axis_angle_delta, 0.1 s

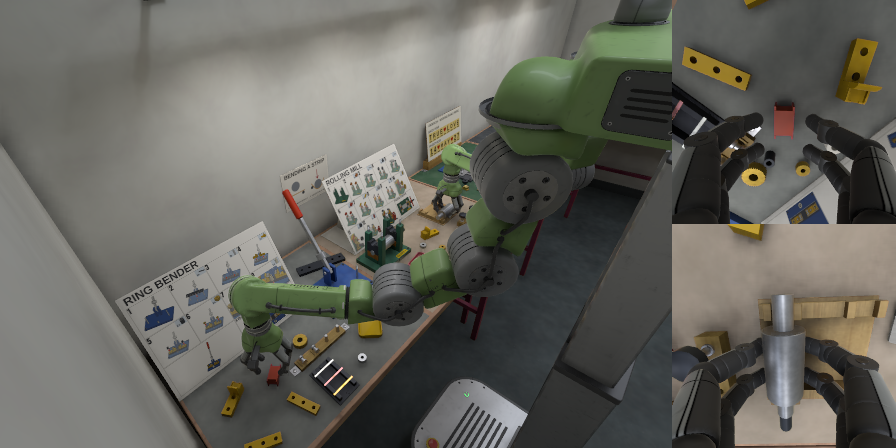R 494 -436 28, -1 1 -100, 100 -1 -1, 32, tips 19 -24 146, 18 24 146, -18 24 146, -18 -23 147. L 446 503 66, 0 0 -100, 76 65 0, 43, tips 18 29 147, 18 -29 147, -18 -29 147, -18 29 146. Base. Camera -61 698 841, 61 -55 -58, -71 -71 -7

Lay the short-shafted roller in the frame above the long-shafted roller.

right position: 0.0 0.0 1.1; rotation: -0.63 -0.78 0.05 0.1; gripper: 1.6; thumb: 0.0 2.7 -1.3; index: 0.0 -3.8 -2.0; middle: 0.0 -3.9 -2.0; ring: 0.0 3.8 -2.2
left position: 0.0 0.0 0.0; gripper: 4.3; thumb: 0.0 0.0 0.0; index: 0.0 0.0 0.0; middle: 0.0 0.0 0.0; ring: 0.0 0.0 0.0
base: 0.0 0.0 0.0
